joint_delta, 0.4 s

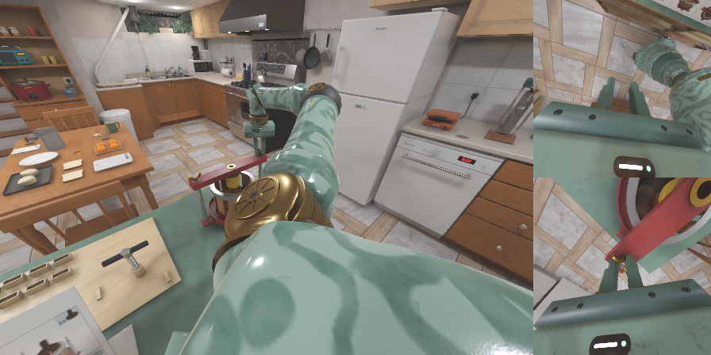R joints 62 114 -75 64 -101 98 -2, 131 -773 241, -1 0 -100, 98 22 -1, 16. L joints 123 59 -96 119 154 -123 62, 376 263 350, 0 0 -100, -66 -75 0, 26. Torso joints 390. Base. Head -86 35. Camera 54 -88 595, 6 -82 -57, -100 -7 0

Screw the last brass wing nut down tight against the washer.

R527497493503475515750484 L499500500499500500499500 B500500500
